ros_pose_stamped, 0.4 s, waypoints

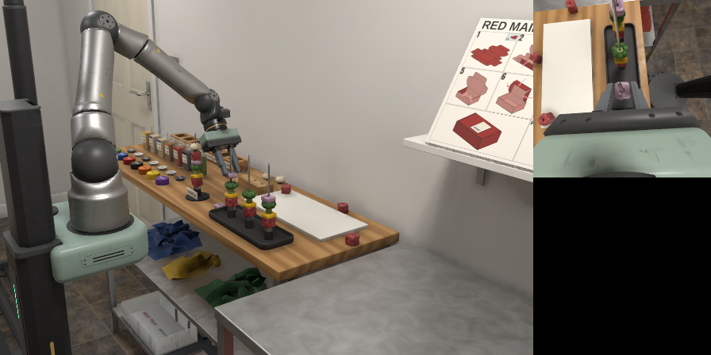R 438 15 1031, -1 -58 -82, -100 1 0, 31. Base. Camera -402 -1340 1532, 55 77 -31, 81 -58 0
pose: {position: {x: 0.4384, y: 0.0148, z: 1.0310}, orientation: {x: 0.671, y: -0.676, z: 0.214, w: 0.216}}
gripper: {position: 0.0305}
base: {forward: 0.0000, left: 0.0000, turn_left: 0.000}

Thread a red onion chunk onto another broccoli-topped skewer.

pose: {position: {x: 0.4379, y: 0.0151, z: 1.0173}, orientation: {x: 0.672, y: -0.676, z: 0.213, w: 0.214}}
gripper: {position: 0.0284}
